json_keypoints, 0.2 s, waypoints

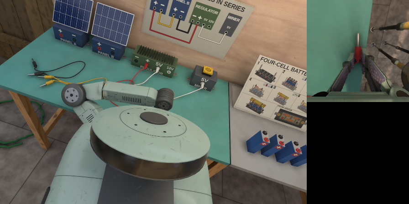R 412 -76 979, 0 0 -100, -99 12 0, 16. Base. Camera -64 53 1761, 64 -12 -76, 7 -98 21
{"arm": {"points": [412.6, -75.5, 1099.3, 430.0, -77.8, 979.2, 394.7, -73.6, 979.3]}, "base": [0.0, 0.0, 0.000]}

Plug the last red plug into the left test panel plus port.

{"arm": {"points": [414.8, -74.4, 1110.4, 424.7, -75.8, 990.4, 404.5, -73.5, 990.5]}}
